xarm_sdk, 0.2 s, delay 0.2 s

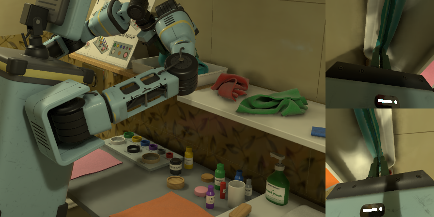R 614 -87 488, 58 1 -81, 81 0 58, 7. L 616 85 485, 58 -1 -82, -82 1 -58, 5. Base. Camera -508 -1281 832, 60 73 -31, 77 -63 0
right.set_servo_cartesian([613.7, -87.4, 487.7, 144.2, -0.1, 90.4])
right.set_gripper_position(52)
left.set_servo_cartesian([615.7, 84.6, 485.3, -144.7, -0.3, -90.6])
left.set_gripper_position(41)
base.move(0.0, 0.0, 0.0)

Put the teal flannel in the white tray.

right.set_servo_cartesian([605.4, -87.8, 484.7, 146.4, -0.1, 90.2])
right.set_gripper_position(42)
left.set_servo_cartesian([606.9, 85.0, 482.4, -147.0, -0.3, -90.2])
left.set_gripper_position(0)
